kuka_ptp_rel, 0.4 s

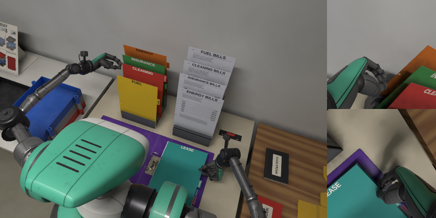R joints 32 76 -35 115 85 -80 110, 403 -268 39, -15 75 -65, 12 -64 -76, 4, tips 14 39 124, 22 57 125, 3 58 124, -10 41 63, -20 38 56. L joints 81 69 -67 88 117 -27 35, 665 272 289, 29 -86 -42, -95 -29 -7, 7, tips 15 -36 124, 23 -58 125, 6 -58 125, -10 -40 66, -21 -39 60. Torso joints 203. Base. Camera -153 -252 1137, 59 20 -78, 35 -94 2

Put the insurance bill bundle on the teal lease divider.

R: PTP_REL {A1 -1.03, A2 2.38, A3 0.75, A4 -1.66, A5 2.39, A6 1.19, A7 -3.45}
R: SET_thumb({thumb_x -0.1, thumb_y -2.5, thumb_z 0.0})
R: SET_middle({middle_x 0.7, middle_y -1.1, middle_z 0.6})
R: SET_ring({ring_x 0.1, ring_y 0.0, ring_z 1.0})
L: PTP_REL {A1 -0.05, A2 0.04, A3 0.04, A4 0.00, A5 0.10, A6 0.00, A7 -0.09}
L: GRIP(7.0)
